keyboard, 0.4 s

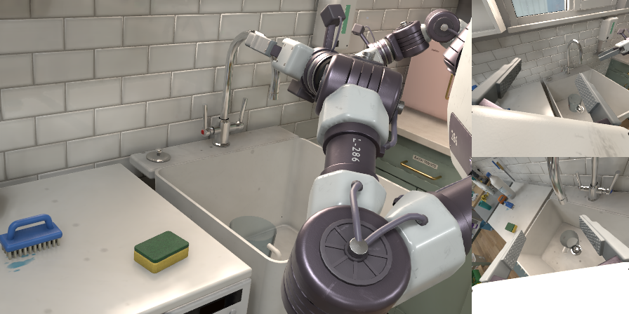R 260 355 1317, -84 54 -4, 11 23 97, 104. L 96 201 877, -34 7 94, 88 37 29, 104. Camera 942, 4 41 91, 99 -11 0

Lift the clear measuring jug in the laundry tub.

R> a29 f92 w2 k2 e9 l9
